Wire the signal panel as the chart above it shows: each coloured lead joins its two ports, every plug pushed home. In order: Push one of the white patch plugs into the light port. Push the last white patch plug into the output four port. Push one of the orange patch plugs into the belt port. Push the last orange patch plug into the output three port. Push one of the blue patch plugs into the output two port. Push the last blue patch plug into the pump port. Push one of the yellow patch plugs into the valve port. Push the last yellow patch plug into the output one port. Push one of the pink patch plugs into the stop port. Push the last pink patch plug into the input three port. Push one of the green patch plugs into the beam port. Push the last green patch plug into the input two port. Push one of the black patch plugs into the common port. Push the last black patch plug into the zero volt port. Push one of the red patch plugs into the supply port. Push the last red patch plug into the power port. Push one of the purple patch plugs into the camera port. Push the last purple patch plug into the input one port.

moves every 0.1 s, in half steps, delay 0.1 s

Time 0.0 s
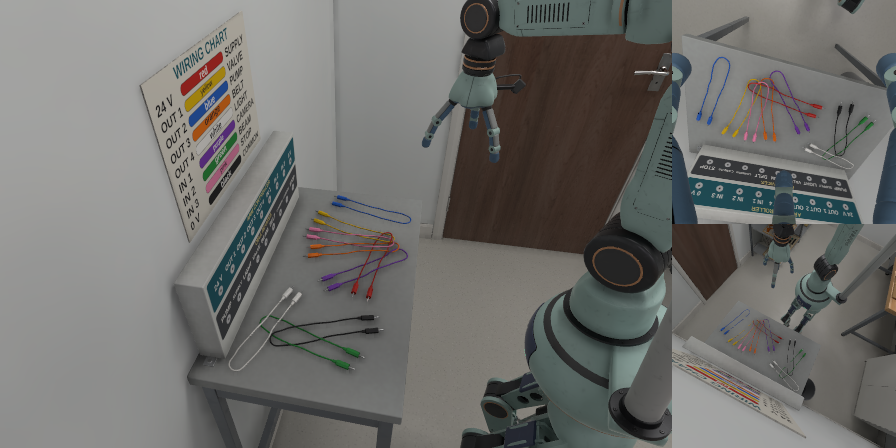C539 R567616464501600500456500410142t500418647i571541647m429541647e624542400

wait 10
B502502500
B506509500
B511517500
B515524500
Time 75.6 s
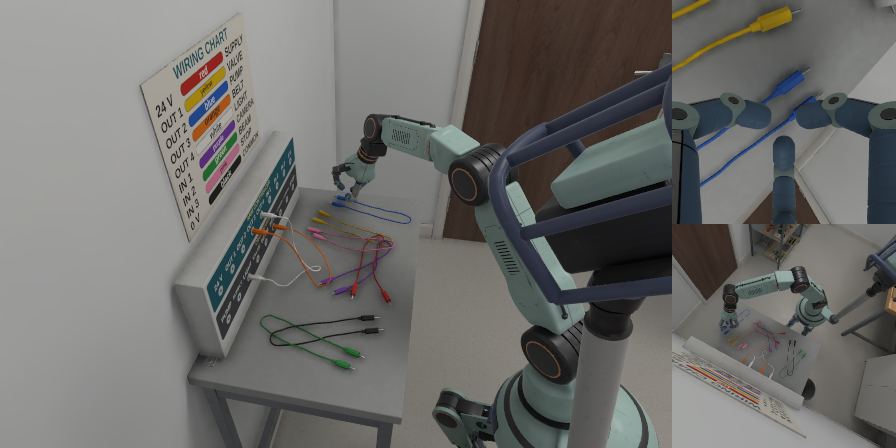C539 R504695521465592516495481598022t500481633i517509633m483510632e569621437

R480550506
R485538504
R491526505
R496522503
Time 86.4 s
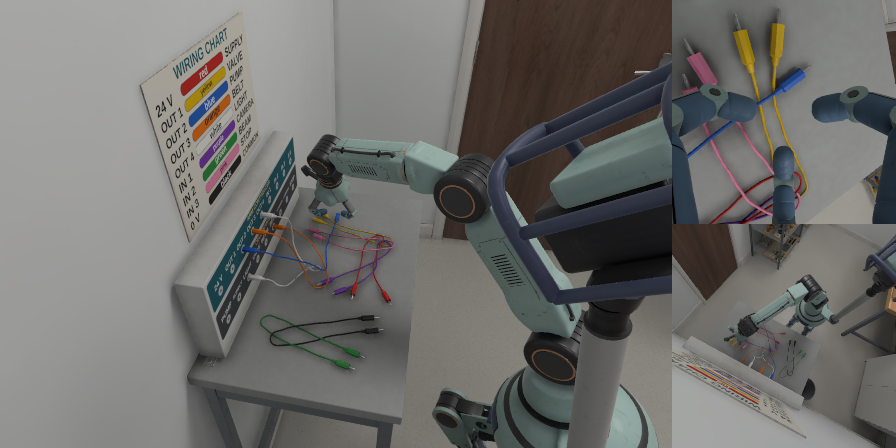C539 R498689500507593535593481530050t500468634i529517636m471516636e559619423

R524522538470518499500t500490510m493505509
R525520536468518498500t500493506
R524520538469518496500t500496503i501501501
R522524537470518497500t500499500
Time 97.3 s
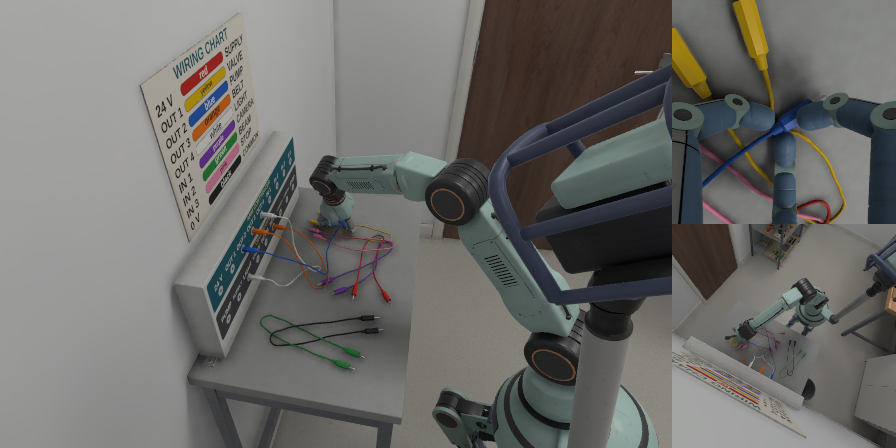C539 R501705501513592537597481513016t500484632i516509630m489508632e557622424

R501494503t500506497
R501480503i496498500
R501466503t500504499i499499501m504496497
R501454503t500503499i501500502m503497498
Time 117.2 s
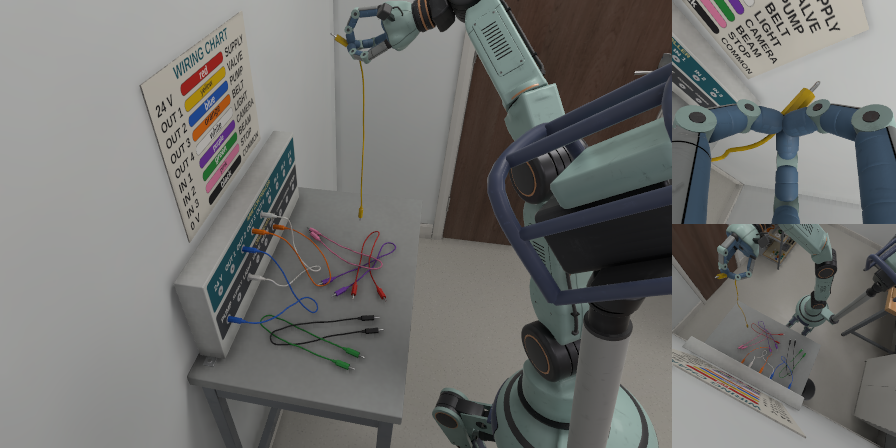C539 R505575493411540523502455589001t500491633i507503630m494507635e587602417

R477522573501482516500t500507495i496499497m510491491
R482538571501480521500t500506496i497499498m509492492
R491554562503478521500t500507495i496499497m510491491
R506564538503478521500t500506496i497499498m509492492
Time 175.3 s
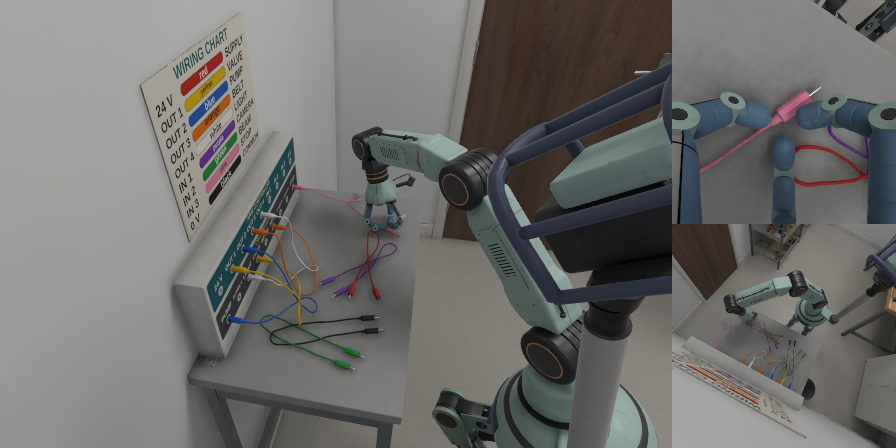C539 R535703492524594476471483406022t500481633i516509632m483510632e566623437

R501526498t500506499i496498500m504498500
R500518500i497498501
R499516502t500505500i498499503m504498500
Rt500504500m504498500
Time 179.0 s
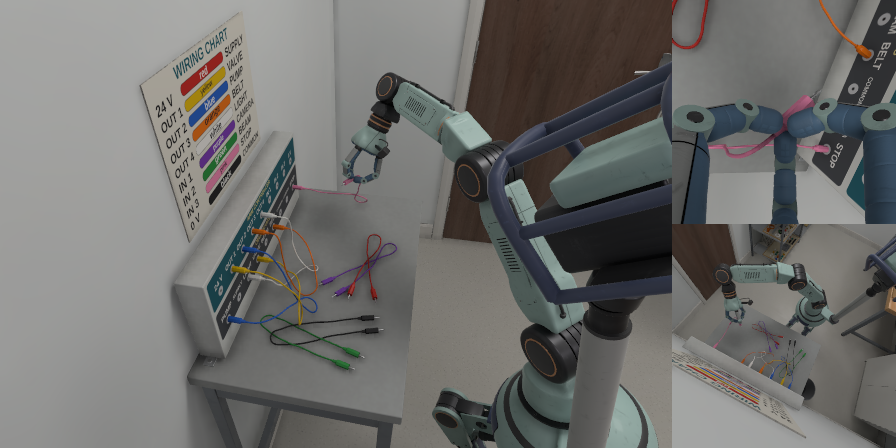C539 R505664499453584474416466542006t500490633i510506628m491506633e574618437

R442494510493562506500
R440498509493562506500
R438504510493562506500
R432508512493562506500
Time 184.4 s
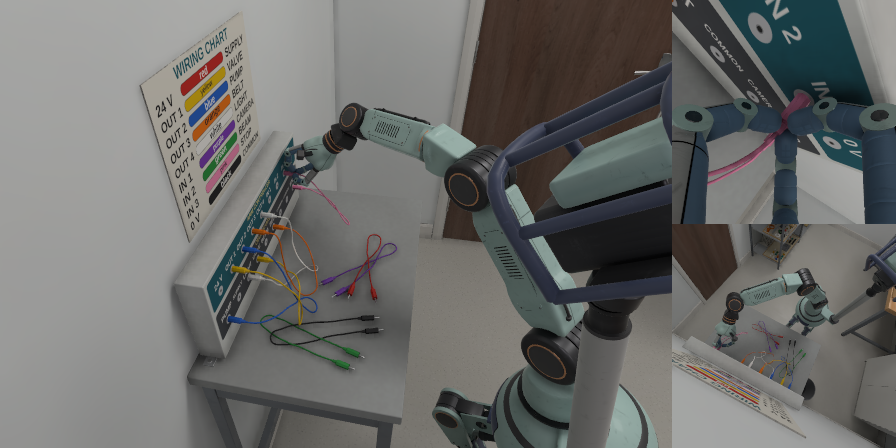C539 R469665507430570517486464592013t500485634i513507632m488507632e567617428

Rt500495499
Rt500499499m498501500
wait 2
R503500499
R511498496
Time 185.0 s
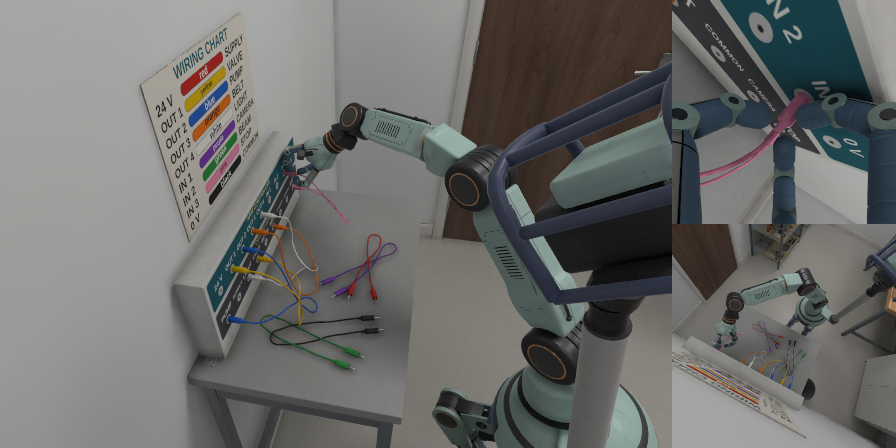C539 R469665506430570516486464592022t500481633i516509633m484510632e567616428

R527490490500496500500
R540486477503484499500
R549488457508460497500
R551492440512442494500
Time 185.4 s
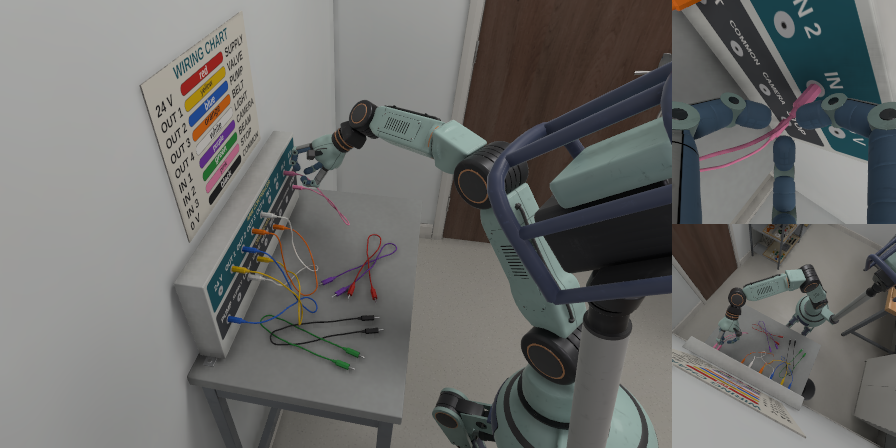C539 R477663501429570508473462588022t500481633i516510633m484510632e571612425

R542498425513436495500
R533504416512434494500
R526510408512432494500
R521514404512432494500
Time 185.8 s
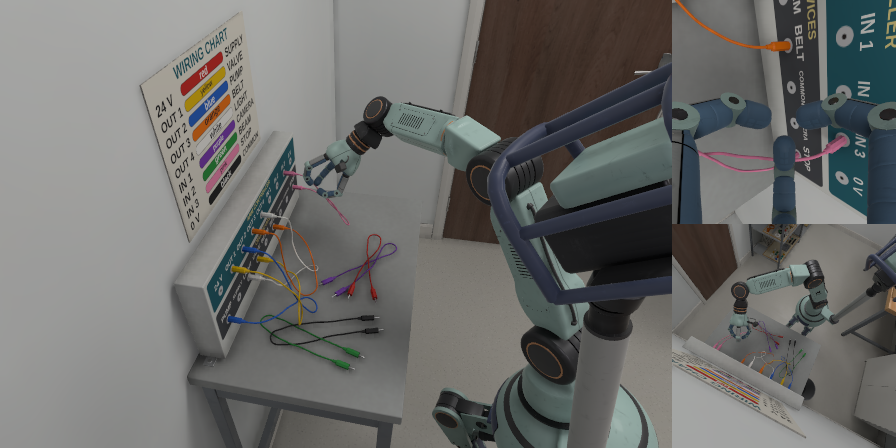C539 R485663482434573482434456561022t500481633i516510633m484510632e574609422

R517516399512434494500
R513518393512432494500
R511520392512432494500
R508522389512434493500
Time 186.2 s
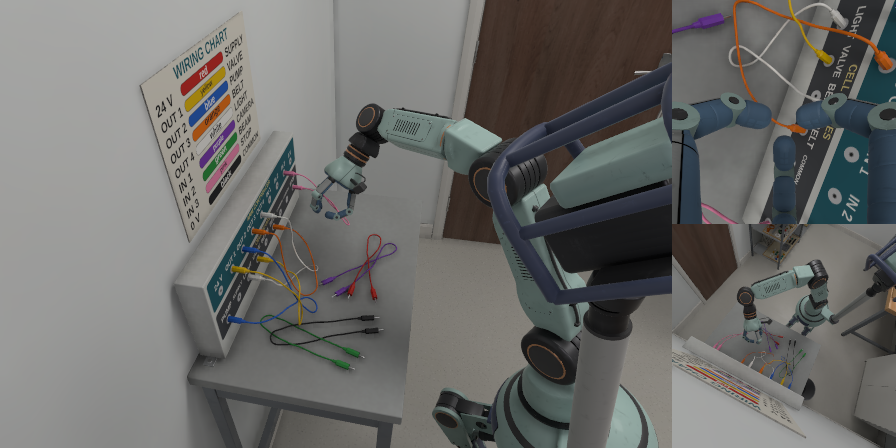C539 R489667459451578460413454517022t500481633i516510633m484510632e574607417

R505526387512434493500
R502526388512434494500
R501526390512432494500
R501526390512432494500
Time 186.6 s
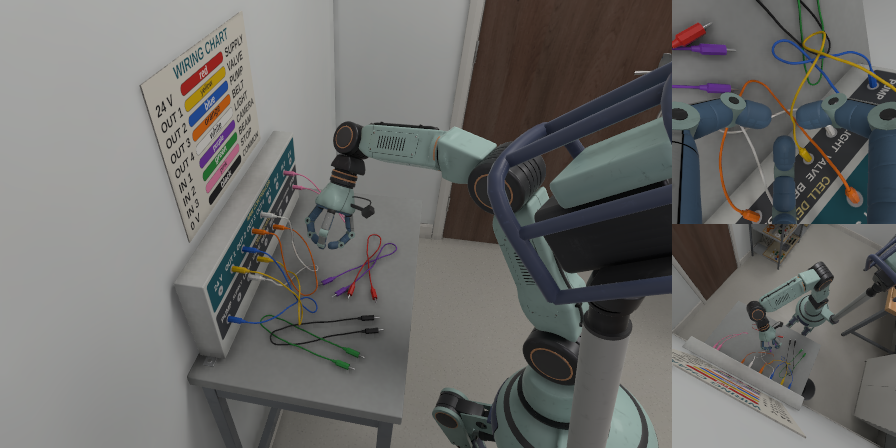C539 R490673434478584450415458469022t500481633i516510633m484510632e571606411

R499528394512436494500
R499528395512436494500
R499528400512434494500
R499528404513434495500
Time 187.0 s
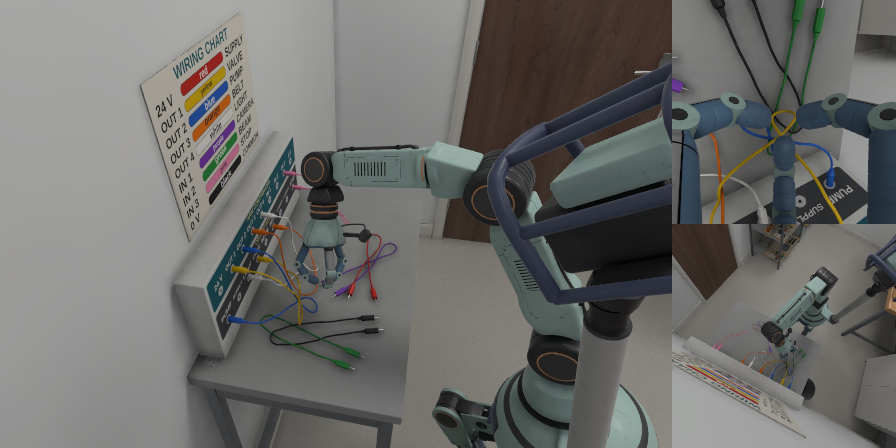C539 R491679411506588454439466428022t500481633i516510633m484510632e566607405

R498528411513436495500
R497526421512438494500
R499526431512436494500
R501526443511440496500
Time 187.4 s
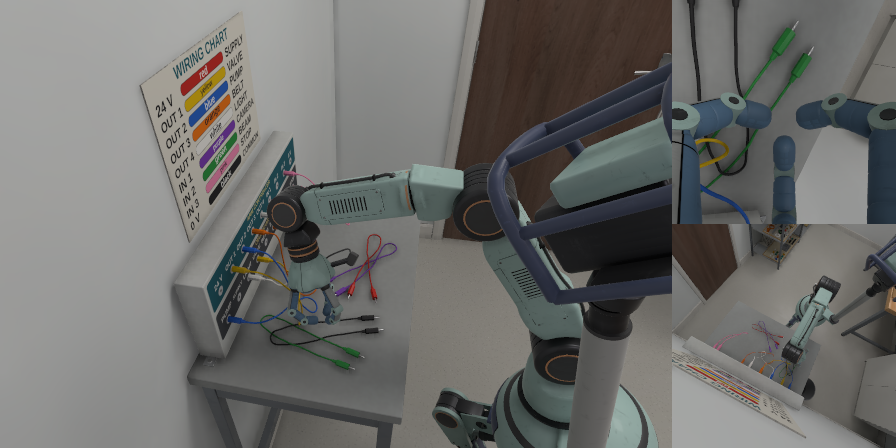C539 R492685394528592471480476405022t500481633i516510633m484510632e558611399

R504524458508452497500
R505518476505468498500
R502510490503486499500
hold
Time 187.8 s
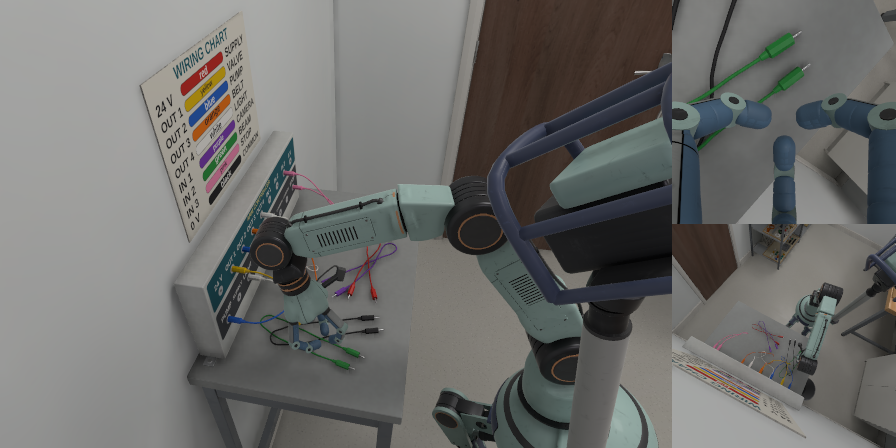C539 R493689389535592484505481402022t500481633i516510633m484510632e555612395

R500500500
hold
R504510497
R512536493
R520554490
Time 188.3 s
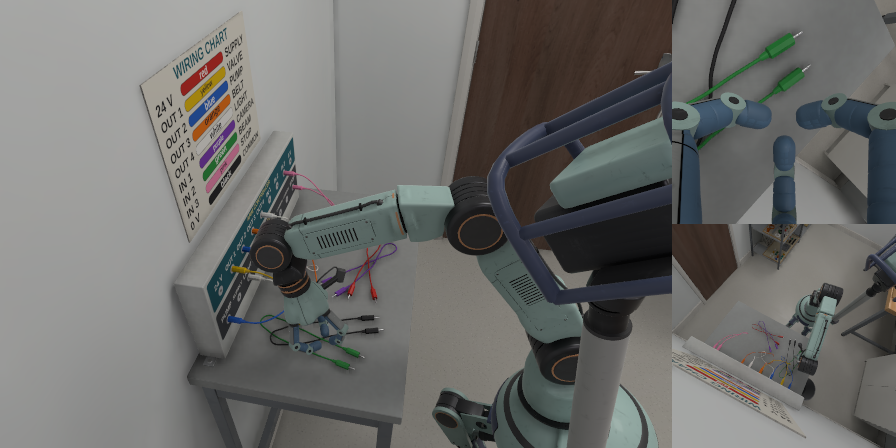C539 R493691388535592484505481402022t500481633i516510633m484510632e556612395

R522554491
R519546493
R512534494
R508526497
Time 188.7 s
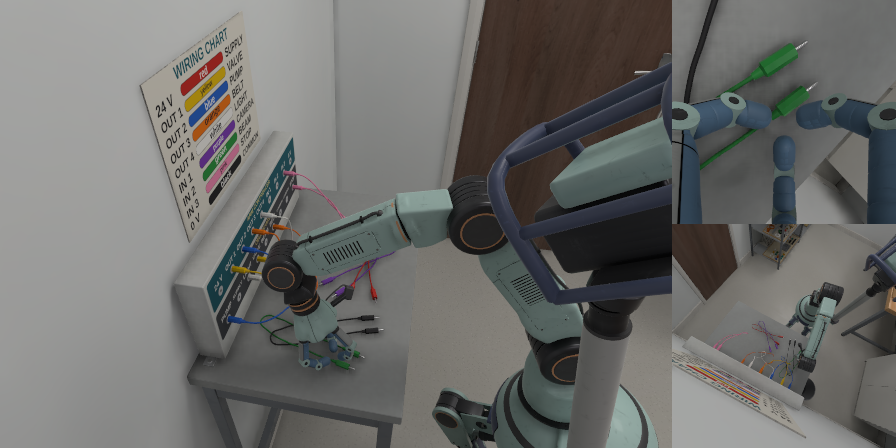C539 R498702386536592484505481402022t500481633i516510633m484510632e556612394

R504522497
R500520500t500506500i495497500m504498501
R500518500i497498501
R498518499500498500500m504497500
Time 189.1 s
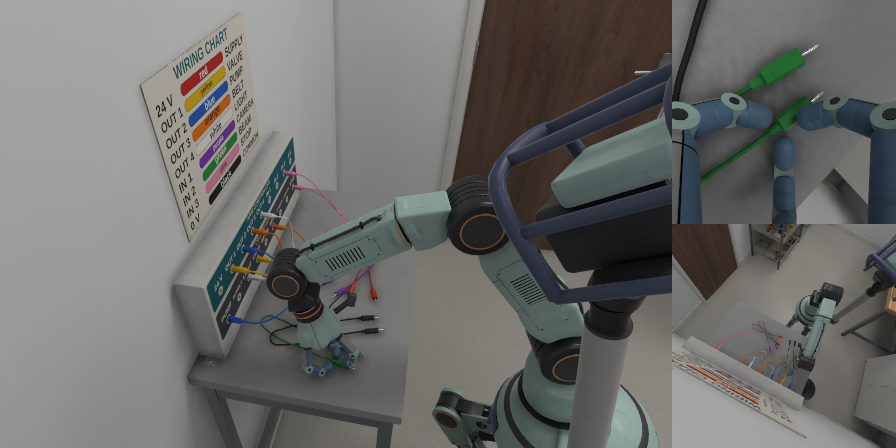C539 R498705386535592484505481402019t500484633i516510631m486509633e556612394

Rt500504500m504497500
Rt500504500m504497500
Rt500499500i500500502m504497500
R500516500t500500499i501500501m501499499
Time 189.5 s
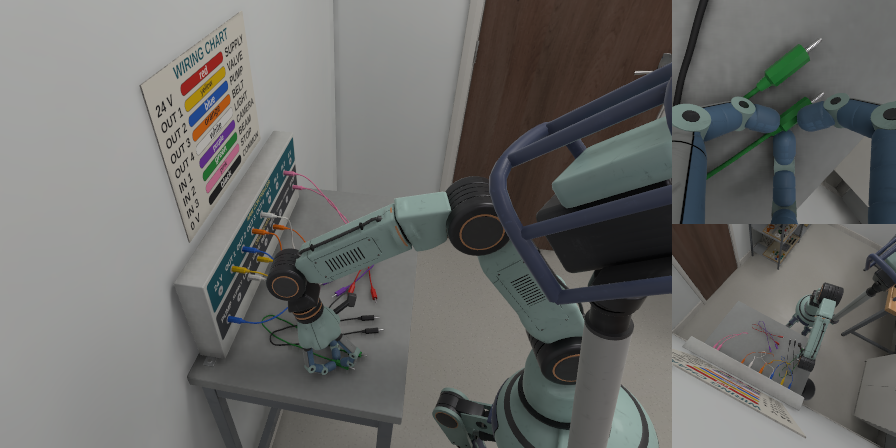C539 R498705386536592484506481402013t500488633i517510631m490506633e555612394

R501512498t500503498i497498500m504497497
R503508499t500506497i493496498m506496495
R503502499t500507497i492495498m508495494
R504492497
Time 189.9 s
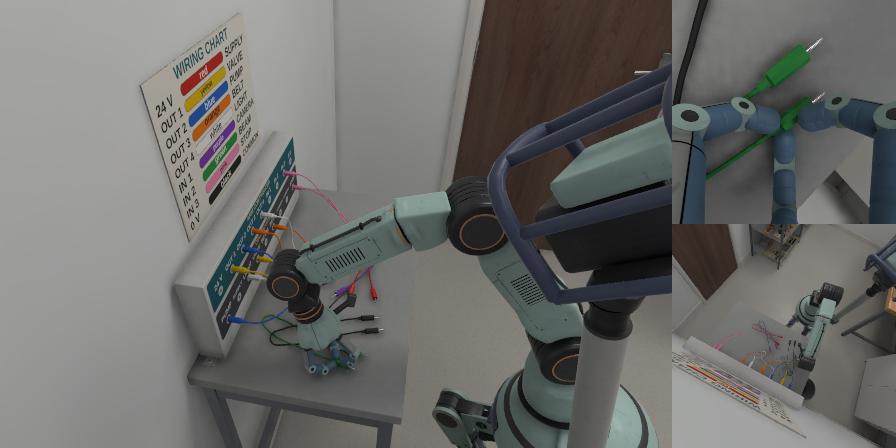C539 R498705386535592484506481402011t500488632i516509629m491506632e556612394

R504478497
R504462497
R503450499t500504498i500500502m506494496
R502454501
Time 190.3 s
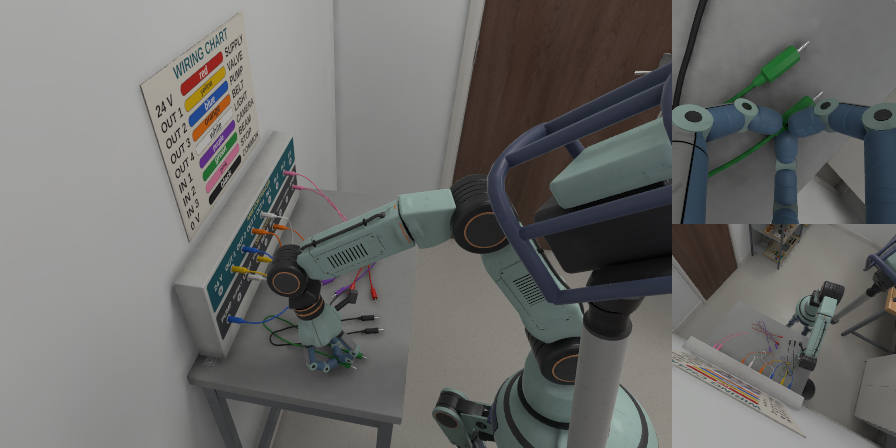C539 R499699385535592484506481402006t500490632i511506628m492507632e559610394

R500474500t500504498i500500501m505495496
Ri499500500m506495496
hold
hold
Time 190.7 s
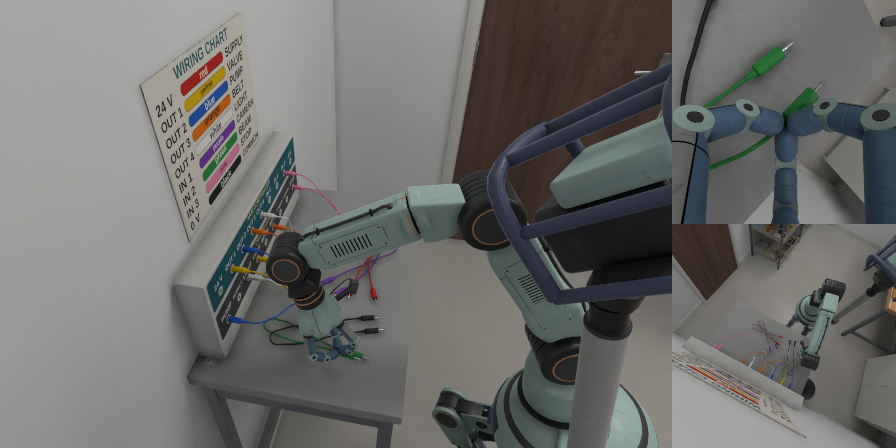C539 R499694385535592484506481402004t500491632i510506629m493506633e560609394

R500496500498502499500
R501466503490514498500
R500434504480528495500
R501410507470538493500t500504498i500500501
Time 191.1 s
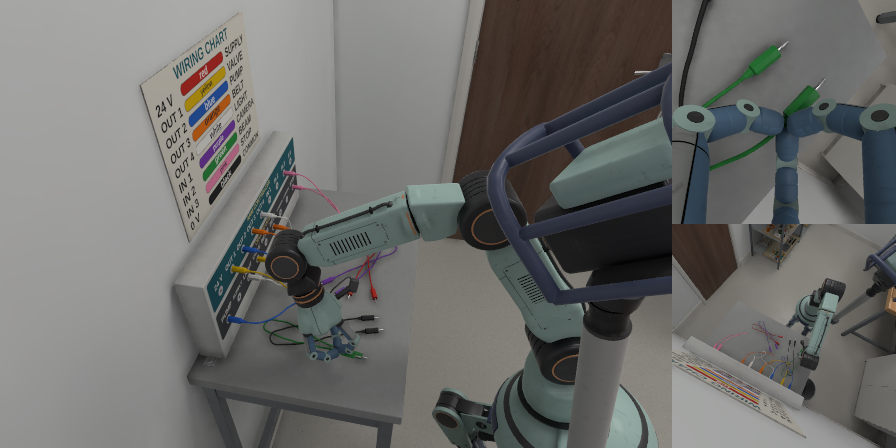C539 R499689385535591477498476403004t500491632i510506629m494507633e561608396

R503396508463546489500i499499500
R504386506459552487500t500505497m506493494
R504382506459552489500t500506497i498498499m507493494
R504376506459550489500t500507496i497498499m508492493
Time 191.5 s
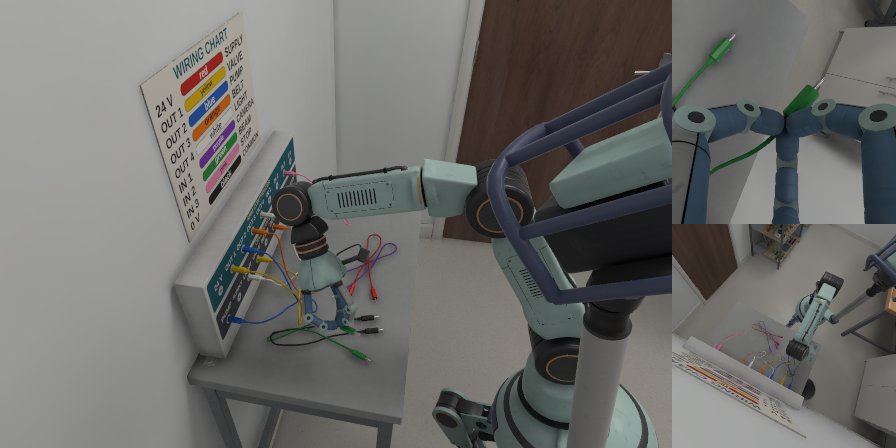C539 R499666386527578443463453420003t500491632i509505629m494507633e567605400

R506372505459550489500
R505372504461550488500t500507496i497499499m509491492
R505372503461548488500
R505372503460548490500
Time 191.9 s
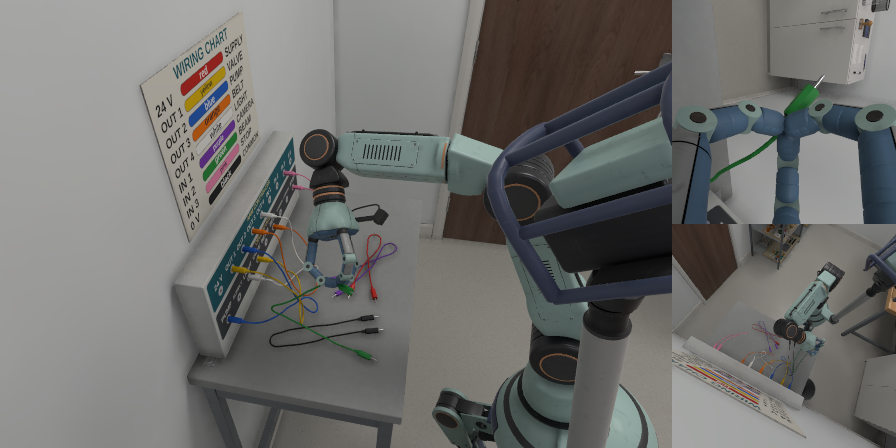C539 R500637386505556418435439454001t500492632i508504629m494508633e577601401

R505370503462548491500
R506370501464546492500
R506374501464544492500
R506372501464544492500
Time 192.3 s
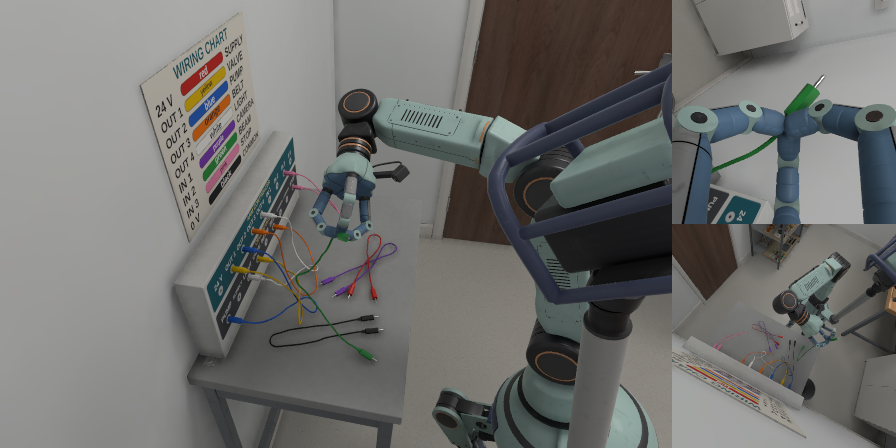C539 R500609386477534409422437497001t500492632i508504629m494508634e589597396

R504372500464544492500
R504372500467540491500
R503376499470536493500
R503398499478526496500
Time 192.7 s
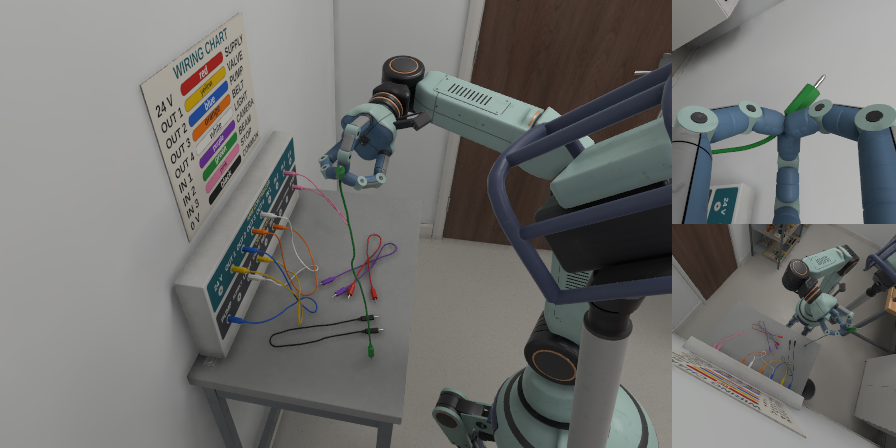C539 R500580386451515414423446535001t500492632i508504629m494508634e599594389

R501426498487514498500
R498458499
R500486500497502501500t500506496i498499499m508491493
R500500500t500506497i499500500m507492494
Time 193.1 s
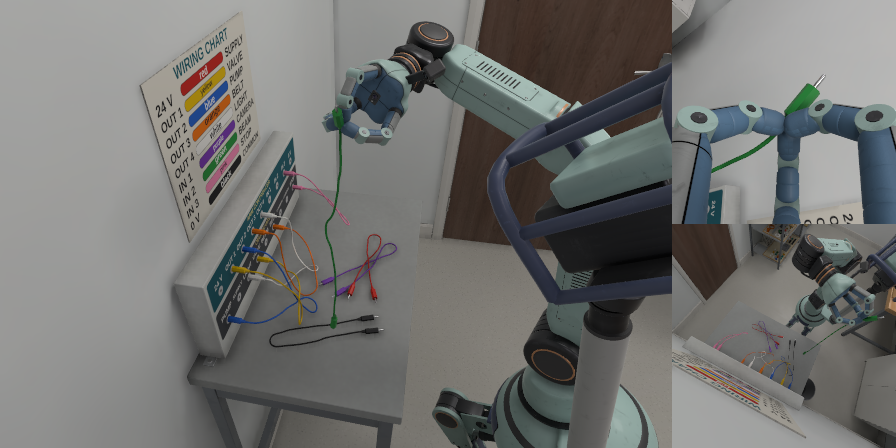C539 R500566386443510418426451546001t500492632i508504629m494508634e599594388

Rt500505497
hold
Rt500506497
hold
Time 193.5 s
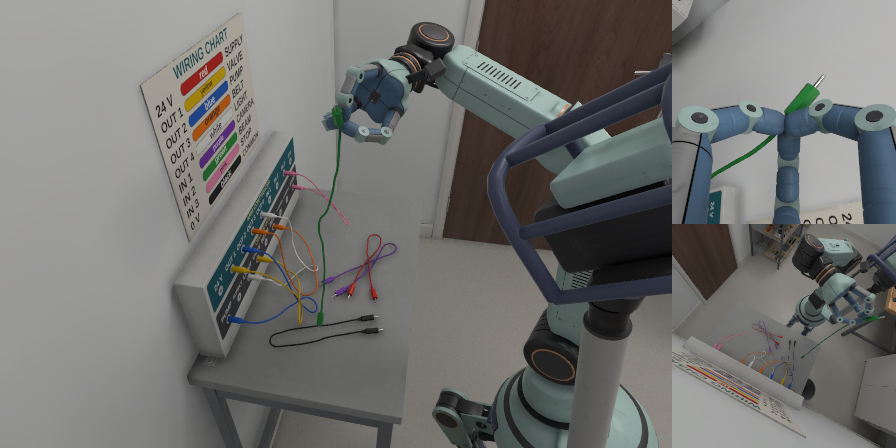C539 R500567386443509418426451546001t500492633i508504629m494508634e600594388

hold
Rt500504497i500500501m506492495
Rm505492495
Rt500505497m506492495
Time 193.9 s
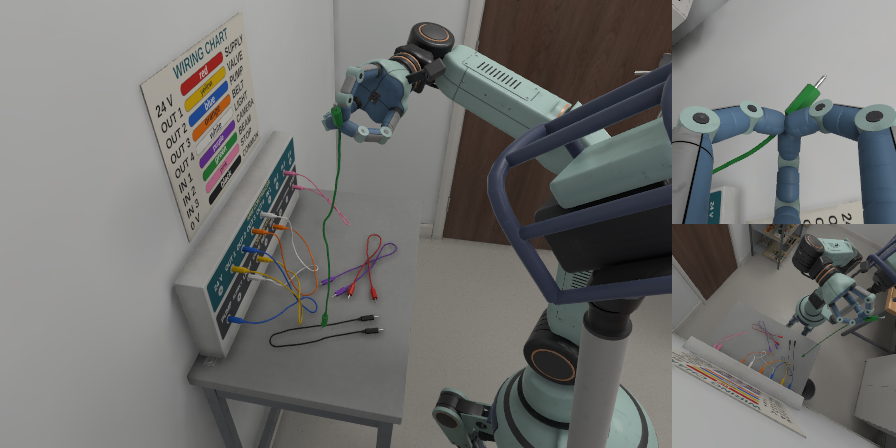C539 R500567386443509418426451546001t500493633i508505630m494508634e600594388

Ri499500499m506492494
Rt500506496i498499499m507491493
Rm508491493
Rt500505497i500501500m506492495
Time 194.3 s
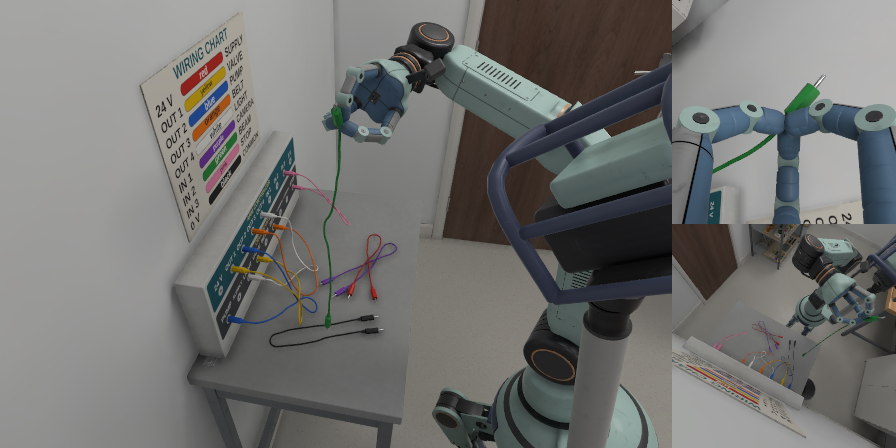C539 R500567386443509418426451546001t500493634i508504630m494508635e600594388

hold
hold
Ri499500500
hold
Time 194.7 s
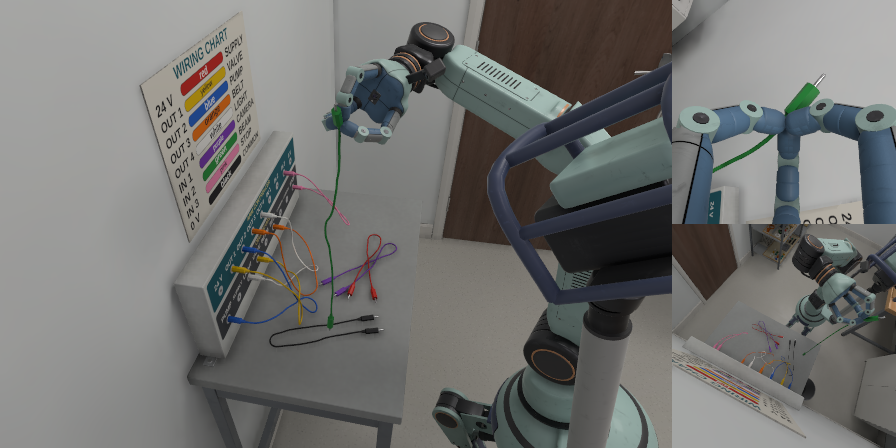C539 R500567386443509418426451546002t500493634i509505630m495508635e600594388

hold
hold
hold
hold
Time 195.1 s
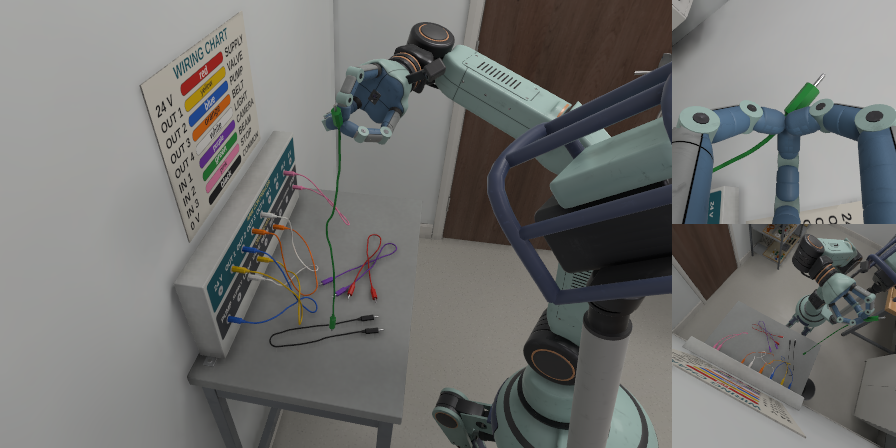C539 R500567386443509418426451546002t500493634i509505631m495508635e600594388

hold
hold
hold
hold
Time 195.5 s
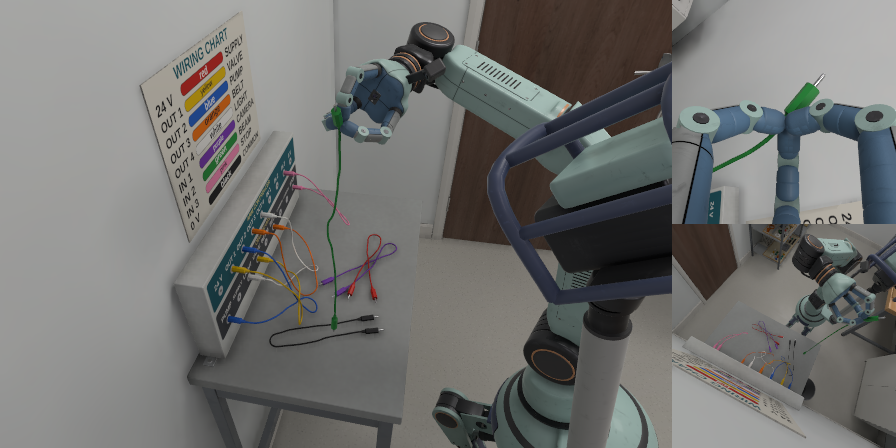C539 R500567386443509418426451546002t500493634i509505631m495508635e600594388

hold
hold
hold
hold
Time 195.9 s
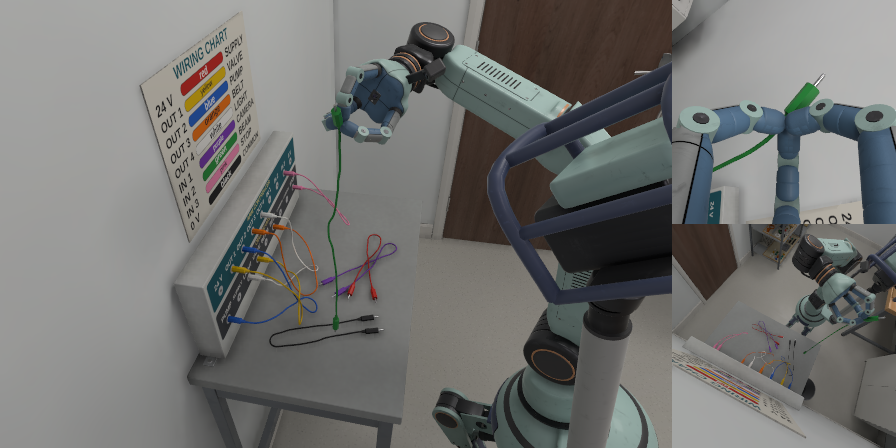C539 R500567386443509418426451546002t500493634i509505631m495508635e600594388

hold
hold
hold
hold
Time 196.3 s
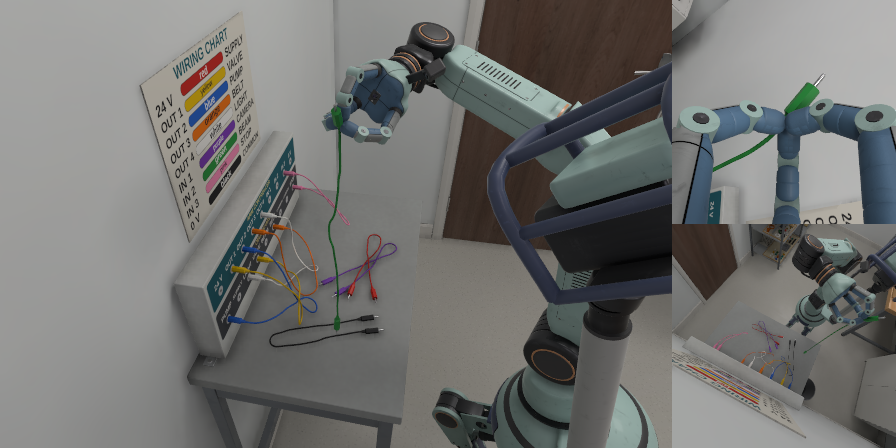C539 R500567386443509418426451546002t500493634i509505631m495508635e600594388

hold
hold
hold
hold
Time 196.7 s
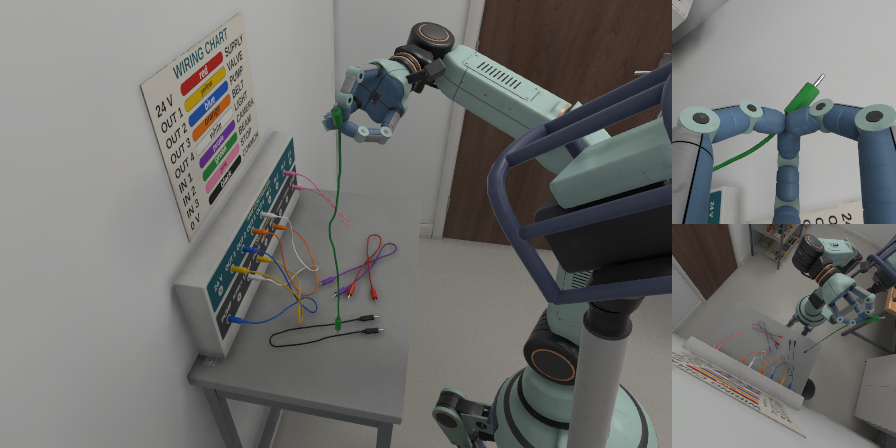C539 R500567386443509418426451546002t500493634i509505631m495508635e600594388

hold
hold
R501502498501502498500
R500514480500508491500
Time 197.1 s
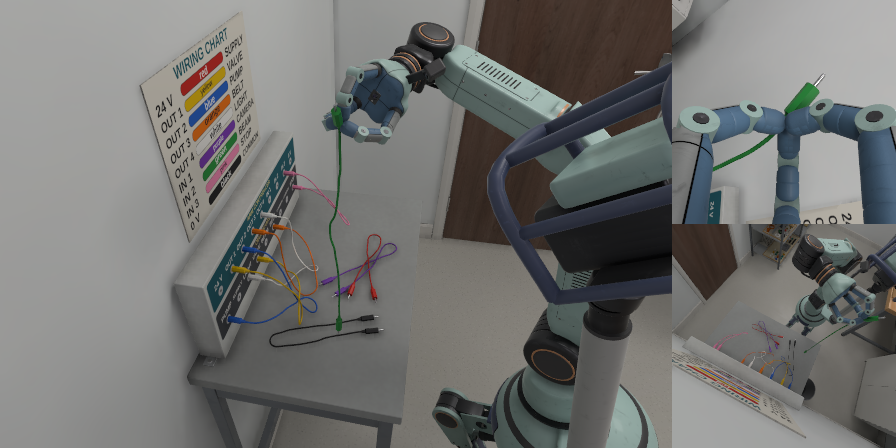C539 R500567386443509418426451546002t500493634i509505631m495508635e600594388

R503530461498514481500
R503546451499520475500m506492494
R502558454498524471500t500506496i498499499m507491493
R503570470498526471500t500507495i497499498m508491492
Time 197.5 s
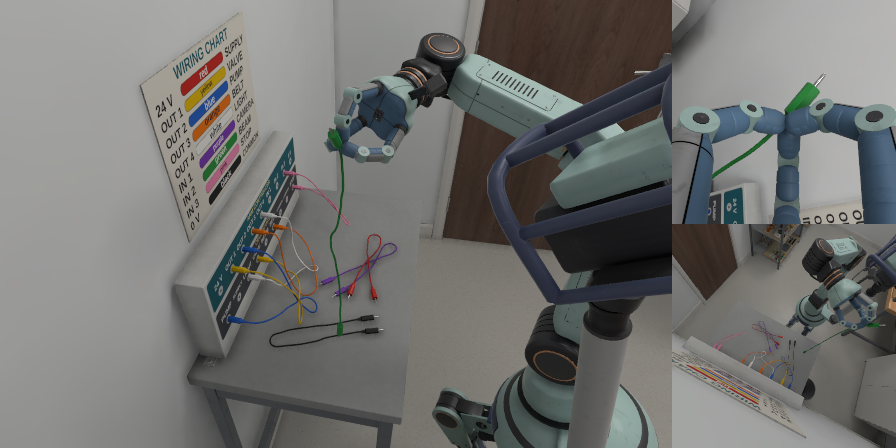C539 R500575378435517425426462556001t500493634i509505631m495508635e613593382

R502576490499524473500t500508495i496498498m509490492
R502576510500520476500t500508494i496498497m510490491
R502574528500518478500t500509494i495498496m510489490
R505572545499516479500i495498496
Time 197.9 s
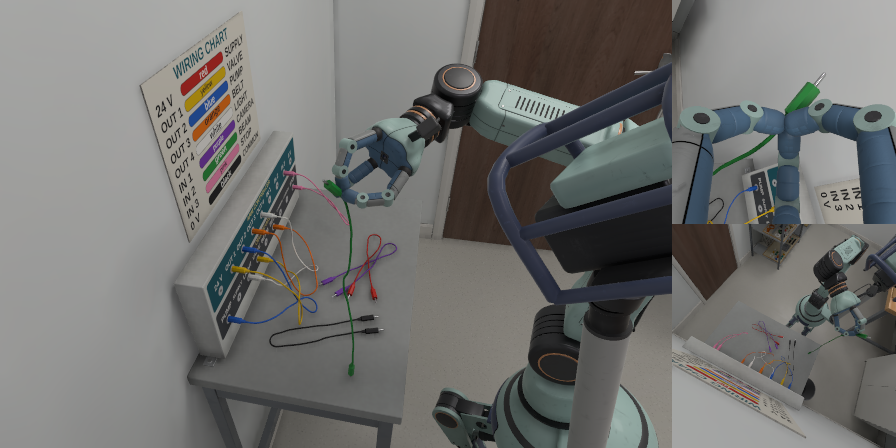C539 R500592377428529437430477568001t500493634i508504630m495508635e622594379

R507570554499514484500
R508570563501512485500
R509570570501512485500
R508580572500514482500
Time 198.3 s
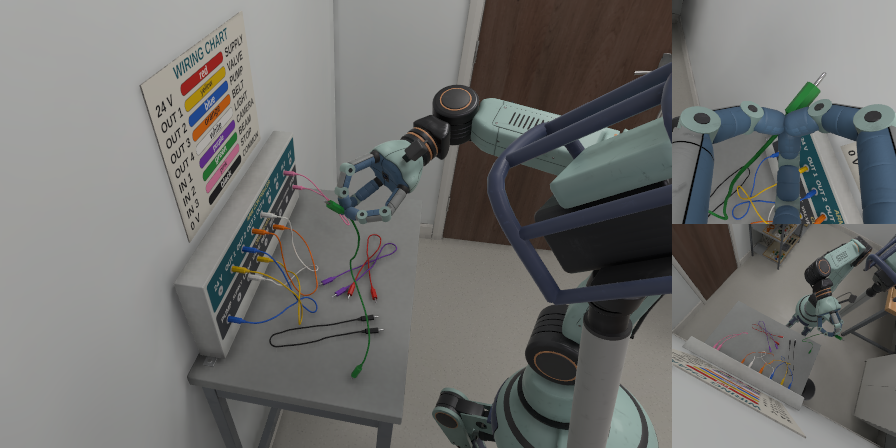C539 R502607390426537444435486575001t500493634i508504630m495508635e618594374

R506594571500516478500
R505600573500520476500
R502598576499522473500
R498594579499522473500
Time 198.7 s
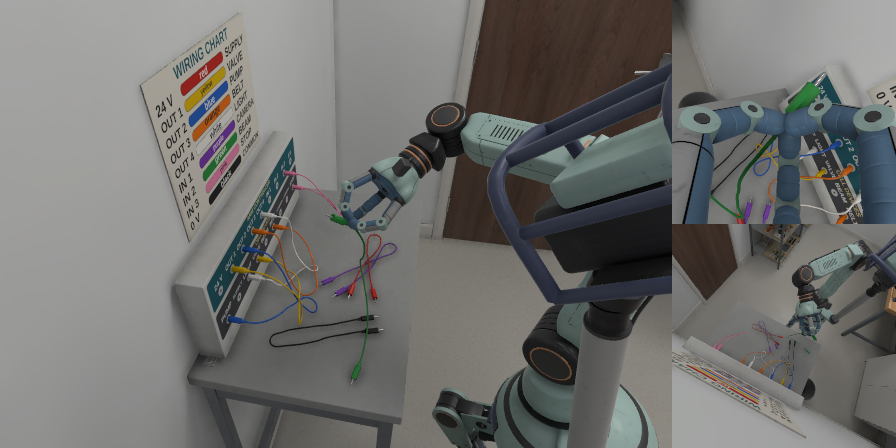C539 R504628407426548453445496583001t500493634i508504630m495508635e611594375

R495594582499522473500
R490594582499522473500
R484592581499522475500
R477592582500522476500
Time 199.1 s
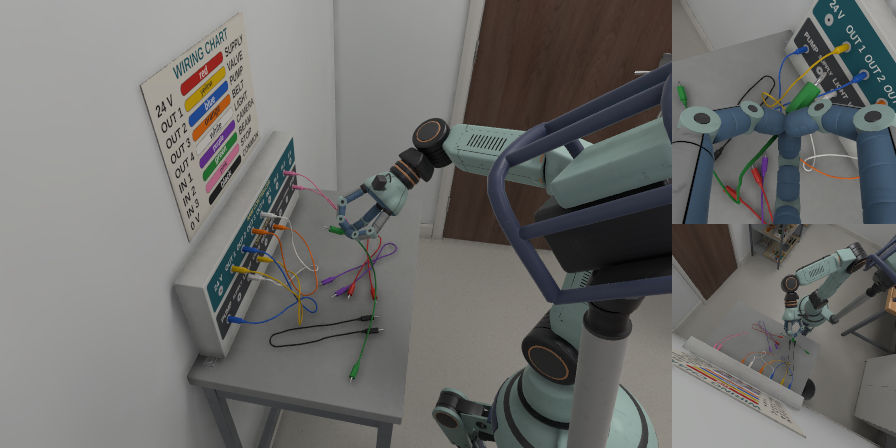C539 R502649425430562464459507591001t500493634i508504630m495508635e600594385

R469590580500522476500
R459584578499522475500
R449582575499522475500
R434578573500522476500
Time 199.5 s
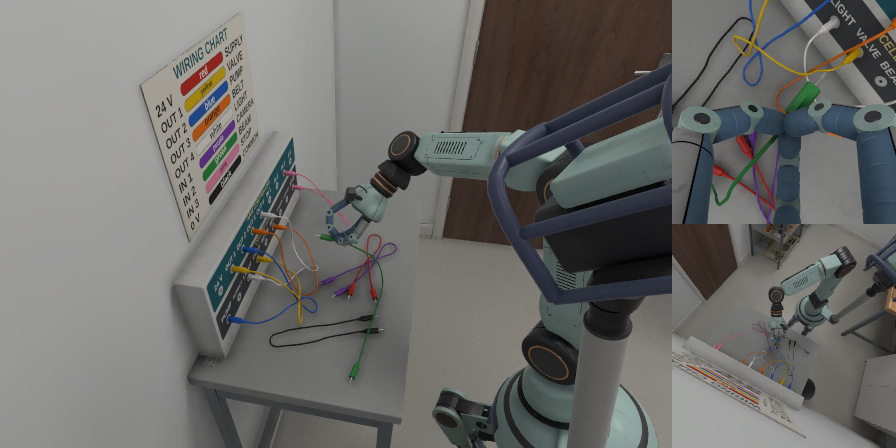C539 R495669443438574473476515596001t500493634i508504630m495508635e587598400

R421570564500522476500
R409558552500520480500
R406544540501514485500
R423528528500510491500
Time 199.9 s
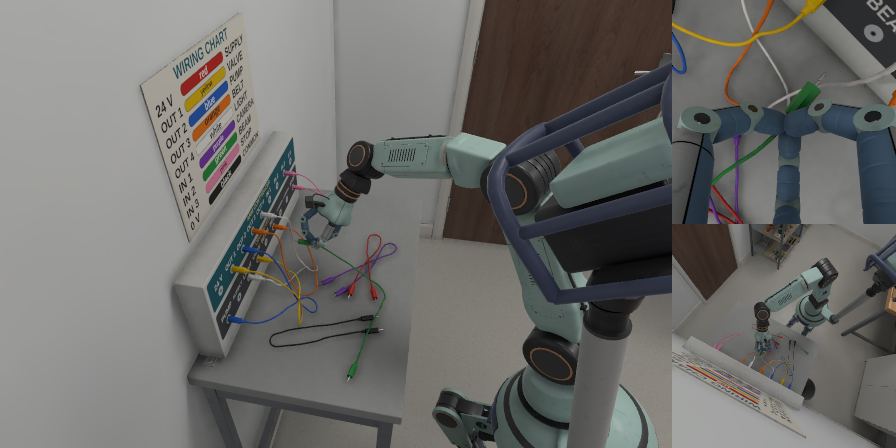C539 R478684456449584481492518598001t500493634i508504630m495508635e570608414

R445516514
R474504503
R491500500t500508495i496498498m509489491
Rt500506496i499500499m506491493
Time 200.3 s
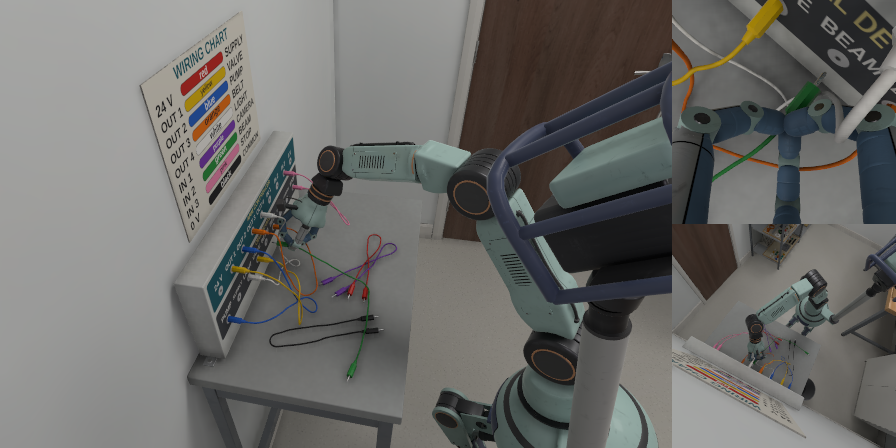C539 R468687459451585482496518598001t500493634i508504630m495508635e564612417

Rt500505497i499500500m506491494
hold
hold
hold
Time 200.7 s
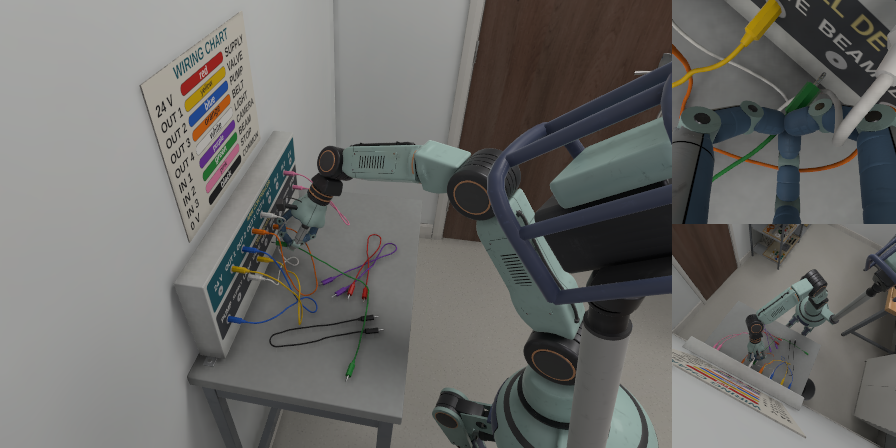C539 R468687459450585482496518598001t500493634i508504631m495508635e564612417

hold
hold
hold
R493498501500500496500
